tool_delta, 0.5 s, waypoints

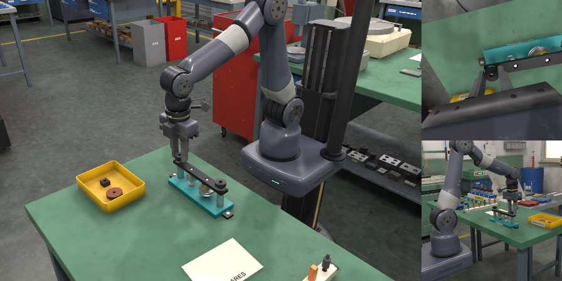R -86 558 871, 0 100 0, 74 0 -68, 29. Base. Camera 1475, 0 51 86, 100 -1 0

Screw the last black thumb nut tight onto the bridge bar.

R499499500499500611472 B500500500
